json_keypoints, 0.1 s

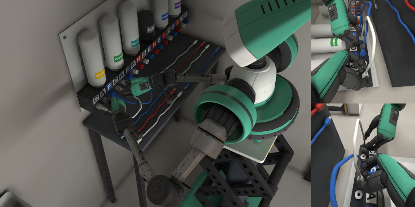R 555 67 131, 83 -6 -55, 20 96 20, 19, tips 15 30 125, 24 64 125, 6 64 125, -10 40 66, -21 39 60. L 554 205 131, 82 6 -56, -22 95 -21, 19, tips 15 -30 124, 24 -64 126, 6 -64 125, -10 -40 66, -21 -39 60. Base. Camera -209 905 1241, 40 -55 -73, -83 -56 -3
{"right": {"points": [454.7, 74.7, 197.4, 550.7, 48.4, 127.5, 558.6, 85.6, 135.1], "thumb": [14.8, 30.1, 124.6], "index": [23.9, 63.7, 125.4], "middle": [6.3, 64.1, 125.2], "ring": [-9.7, 40.0, 66.3], "little": [-21.1, 39.3, 60.0]}, "left": {"points": [455.0, 197.5, 198.1, 549.7, 223.8, 126.6, 558.1, 186.8, 134.6], "thumb": [14.8, -30.0, 124.1], "index": [23.8, -63.7, 125.5], "middle": [6.2, -64.0, 125.4], "ring": [-10.1, -40.0, 65.9], "little": [-21.4, -39.1, 59.5]}, "base": [0.0, 0.0, 0.000]}

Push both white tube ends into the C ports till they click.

{"right": {"points": [454.0, 75.8, 199.0, 551.0, 54.7, 130.2, 556.7, 81.6, 135.7], "thumb": [14.8, 36.1, 124.6], "index": [23.9, 58.7, 125.4], "middle": [6.3, 59.1, 125.2], "ring": [-9.9, 40.8, 65.7], "little": [-20.9, 38.8, 59.7]}, "left": {"points": [455.0, 196.6, 199.7, 550.7, 218.7, 129.1, 557.2, 190.1, 135.4], "thumb": [14.8, -34.0, 124.1], "index": [23.8, -58.7, 125.5], "middle": [6.2, -59.0, 125.4], "ring": [-10.3, -40.1, 65.1], "little": [-20.8, -39.1, 59.0]}, "base": [0.1, 0.0, 0.000]}
